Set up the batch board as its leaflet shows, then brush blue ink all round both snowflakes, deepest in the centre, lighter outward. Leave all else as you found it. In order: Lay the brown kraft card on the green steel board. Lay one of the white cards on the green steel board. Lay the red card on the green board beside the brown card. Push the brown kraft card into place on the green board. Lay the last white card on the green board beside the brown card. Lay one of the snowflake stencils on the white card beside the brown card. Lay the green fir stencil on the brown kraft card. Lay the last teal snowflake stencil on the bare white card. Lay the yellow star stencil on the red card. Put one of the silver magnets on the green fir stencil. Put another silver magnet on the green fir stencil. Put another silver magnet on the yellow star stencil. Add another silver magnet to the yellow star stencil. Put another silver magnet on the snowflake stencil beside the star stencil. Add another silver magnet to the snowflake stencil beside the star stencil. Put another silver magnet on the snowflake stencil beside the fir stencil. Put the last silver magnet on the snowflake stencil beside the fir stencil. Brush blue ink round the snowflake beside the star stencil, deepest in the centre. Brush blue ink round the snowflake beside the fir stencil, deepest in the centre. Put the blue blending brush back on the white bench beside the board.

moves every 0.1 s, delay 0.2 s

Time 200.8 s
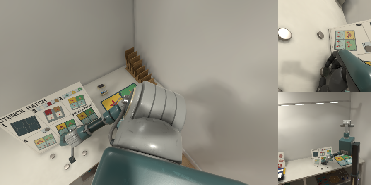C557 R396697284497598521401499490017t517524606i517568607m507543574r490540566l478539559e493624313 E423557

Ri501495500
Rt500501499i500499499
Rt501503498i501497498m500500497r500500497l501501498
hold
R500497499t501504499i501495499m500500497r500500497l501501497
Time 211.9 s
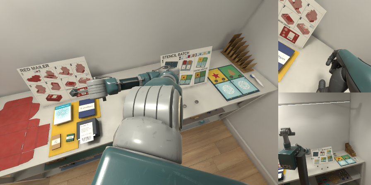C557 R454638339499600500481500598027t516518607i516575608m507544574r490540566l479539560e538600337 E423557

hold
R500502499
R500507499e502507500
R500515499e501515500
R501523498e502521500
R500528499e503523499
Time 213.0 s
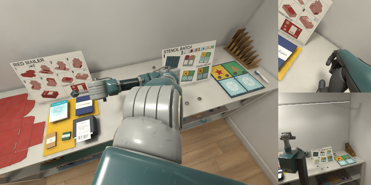C557 R454640339499600500481500598027t516518607i516575608m507544574r490540566l479539560e539600336 E423557

R500520499e502520500
R501519499e502519500
R501517499e501519501
R500513499e500517502
Re500510502
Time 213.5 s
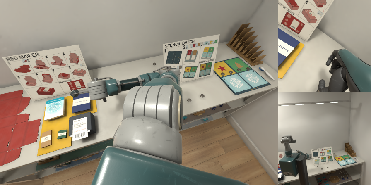C557 R454640339499600500481500598027t516518607i516575608m507544574r490540566l479539560e539600336 E423557

hold
hold
hold
hold
R508501511500503499500
R515503524500507498500
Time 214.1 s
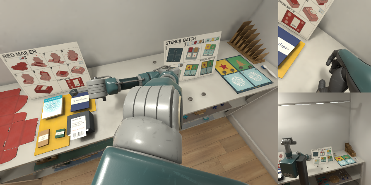C557 R454638339499600500481500598027t516518607i516575608m507544574r490540566l479539560e538600337 E423557

R523504538499511497500
R528505546499514496500e520491497
R532505553500516496500e518491497
R533504555500516496500e514493497
R533505556500516495500e509495498
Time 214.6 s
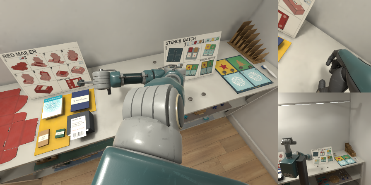C557 R462640353503600498494502600027t516518607i516575608m507544574r490540566l479539560e545598336 E423557

R533505556500516495500e504495500
R533505556500517495500e500495503
R533505556500517496500e496495506
R533505556500516495500e492494509
R533505556500516495500e488493512
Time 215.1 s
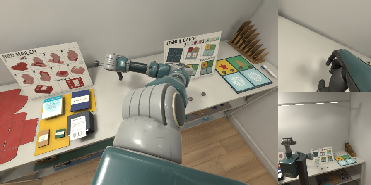C557 R480643381510599495523503597027t516518607i516575608m507544574r490540566l479539560e549595335 E423557

R534505554500515496500e486491513
R535505552500514496500
R535506544501510497500
R533507535501507498500
R532507528501505498500
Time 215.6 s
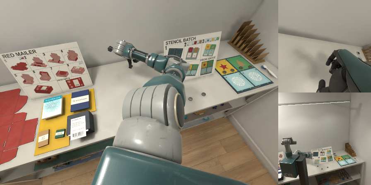C557 R497646409516598489548502588027t516518607i516575608m507544574r490540566l479539560e544591340 E423557

R532506526
R533508523501501499500
R535509522
R535509520
R535509520e497494505
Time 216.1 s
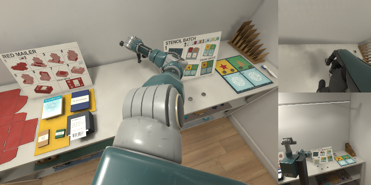C557 R514650424517598488555501584027t516518607i516575608m507544574r490540566l479539560e542589342 E423557

R535509520
R535508520
R530507517
R524505513
R513502507
